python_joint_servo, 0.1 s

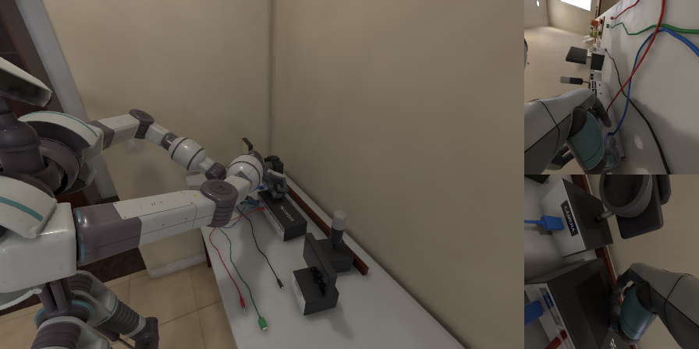R joints 80 -19 -89 42 27 -80 37, 791 267 86, 11 -58 -80, 94 32 -10, 0, tips 23 52 130, 30 66 131, 9 55 83. L joints 77 71 -102 105 56 -2 -40, 660 337 41, 71 7 -70, -16 99 -6, 10, tips 24 -37 133, 26 -80 135, 9 -55 93. Torso joints 557. Base. Camera 362 -608 805, 30 81 -51, 94 -35 -1
right.servo_j([1.402, -0.327, -1.559, 0.733, 0.466, -1.400, 0.650])
right.gripper.move(0.000)
right.move_thumb(0.023, 0.052, 0.130)
right.move_index(0.030, 0.066, 0.131)
right.move_middle(0.009, 0.055, 0.083)
left.servo_j([1.351, 1.238, -1.786, 1.833, 0.970, -0.033, -0.690])
left.gripper.move(0.010)
left.move_thumb(0.024, -0.037, 0.133)
left.move_index(0.026, -0.080, 0.135)
left.move_middle(0.009, -0.055, 0.093)
torso.move(0.557)
base.move(0.000, 0.000, 0.000)

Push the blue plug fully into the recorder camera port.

right.servo_j([1.400, -0.339, -1.561, 0.706, 0.470, -1.397, 0.641])
right.move_thumb(0.025, 0.062, 0.125)
right.move_index(0.031, 0.060, 0.129)
right.move_middle(0.009, 0.055, 0.079)
left.servo_j([1.339, 1.232, -1.783, 1.818, 0.964, -0.020, -0.690])
left.move_thumb(0.024, -0.038, 0.134)
left.move_index(0.026, -0.079, 0.135)
left.move_middle(0.008, -0.054, 0.093)
base.move(0.000, 0.000, -0.001)
